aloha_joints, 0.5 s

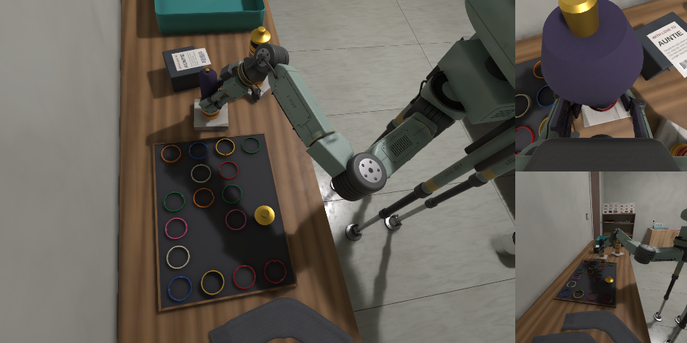R joints -35 97 80 105 114 74 127, 837 -201 101, 63 -19 -75, -35 -94 -5, 59. Torso joints 559. Base. Camera 881 383 841, -17 -39 -91, -98 20 9
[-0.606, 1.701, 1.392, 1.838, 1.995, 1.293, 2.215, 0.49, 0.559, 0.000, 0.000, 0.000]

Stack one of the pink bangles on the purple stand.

[-0.605, 1.700, 1.394, 1.838, 1.997, 1.292, 2.213, 0.61, 0.559, 0.000, 0.000, 0.000]
